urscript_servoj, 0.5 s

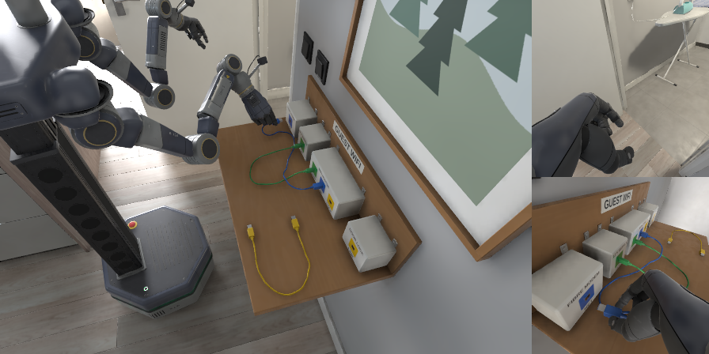R joints -10 50 -38 68 -18 -114 129, 592 -85 53, 47 0 -88, -1 -100 0, 4, tips 16 33 125, 16 60 126, 7 45 63, -10 42 56, -22 41 51. L joints 0 37 30 115 -15 -101 28, 497 379 151, 40 -24 -88, -50 -87 0, 20, tips 14 -22 124, 15 -71 125, 7 -43 74, -10 -40 66, -22 -39 59. Torso joints 566. Base. Camera 208 -852 766, 27 58 -77, 91 -42 0
servoj([-0.1739, 0.8696, -0.6703, 1.1856, -0.3155, -1.9858, 2.2568]) # right
rq_move(245) # right
set_thumb([0.016, 0.033, 0.125]) # right
set_index([0.016, 0.060, 0.126]) # right
set_middle([0.007, 0.045, 0.063]) # right
set_ring([-0.010, 0.042, 0.056]) # right
set_little([-0.022, 0.041, 0.051]) # right
servoj([0.0063, 0.6500, 0.5301, 2.0000, -0.2541, -1.7549, 0.4830]) # left
rq_move(201) # left
set_thumb([0.014, -0.022, 0.124]) # left
set_index([0.015, -0.071, 0.125]) # left
set_middle([0.007, -0.043, 0.074]) # left
set_ring([-0.010, -0.040, 0.066]) # left
set_little([-0.022, -0.039, 0.059]) # left
set_torso([0.566])
set_base([0.000, 0.000, 0.0000])

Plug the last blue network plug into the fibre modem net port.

servoj([-0.2394, 0.9340, -0.6116, 1.0098, -0.3173, -2.0005, 2.3826]) # right
rq_move(255) # right
set_thumb([0.017, 0.044, 0.122]) # right
set_index([0.017, 0.051, 0.123]) # right
set_ring([-0.011, 0.042, 0.056]) # right
set_little([-0.021, 0.041, 0.052]) # right
servoj([0.0064, 0.6504, 0.5301, 2.0010, -0.2538, -1.7561, 0.4825]) # left
set_base([0.000, 0.000, 0.0002])
